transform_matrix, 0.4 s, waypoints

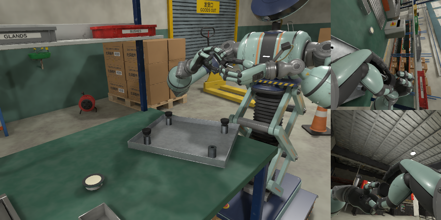R 478 -16 334, 0 97 -26, 34 24 91, 49, tips 15 15 124, 24 79 125, 6 79 125, -10 40 66. L 480 2 329, 1 -97 25, -84 13 52, 29, tips 15 -24 124, 23 -68 125, 6 -67 125, -10 -43 55. Camera 1222 446 459, -65 -68 -33, -71 70 -4
right matrix: -0.941 0.338 -0.001 0.478 0.085 0.242 0.967 -0.016 0.328 0.909 -0.256 0.334; gripper: 0.049; thumb: 0.015 0.015 0.124; index: 0.024 0.079 0.125; middle: 0.006 0.079 0.125; ring: -0.010 0.040 0.066
left matrix: 0.537 -0.844 0.007 0.480 0.217 0.130 -0.968 0.002 0.816 0.521 0.252 0.329; gripper: 0.029; thumb: 0.015 -0.024 0.124; index: 0.023 -0.068 0.125; middle: 0.006 -0.067 0.125; ring: -0.010 -0.043 0.055

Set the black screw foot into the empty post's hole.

right matrix: -0.941 0.339 -0.002 0.479 0.085 0.242 0.966 -0.014 0.328 0.909 -0.257 0.333; gripper: 0.036; thumb: 0.015 0.021 0.124; index: 0.024 0.071 0.125; middle: 0.006 0.071 0.125; ring: -0.010 0.040 0.065
left gripper: 0.014; thumb: 0.017 -0.046 0.118; index: 0.021 -0.056 0.122; middle: 0.005 -0.057 0.121
